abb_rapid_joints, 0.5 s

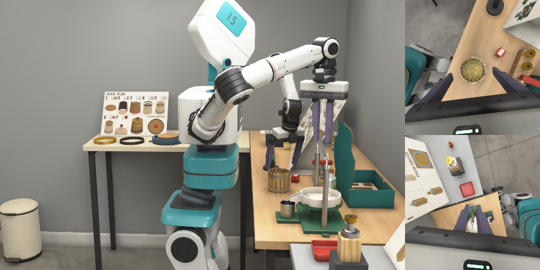R joints 148 53 -123 93 -57 105 -33, 410 -331 353, 0 -1 -100, -93 37 -1, 22. L joints 126 32 -128 126 -66 76 21, 301 198 118, -16 25 -96, 83 56 0, 122. Torso joints 383. Base. Camera 277 -1752 679, -15 96 -22, 99 15 -1
T_ROB_R: MoveAbsJ [148.4,53.0,-122.6,93.2,-57.3,105.2,-33.4], vmax, fine, tool0;
T_ROB_R: g_MoveTo 21.9;
T_ROB_L: MoveAbsJ [126.1,31.7,-127.5,126.1,-65.6,76.3,21.2], vmax, fine, tool0;
T_ROB_L: g_MoveTo 121.8;
Set_torso [383.4];
Set_base [0.0,0.0,0.0];

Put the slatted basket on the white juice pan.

T_ROB_R: MoveAbsJ [149.3,52.6,-124.0,93.3,-56.8,104.6,-33.6], vmax, fine, tool0;
T_ROB_L: MoveAbsJ [121.2,33.4,-127.6,127.2,-71.3,75.8,23.5], vmax, fine, tool0;
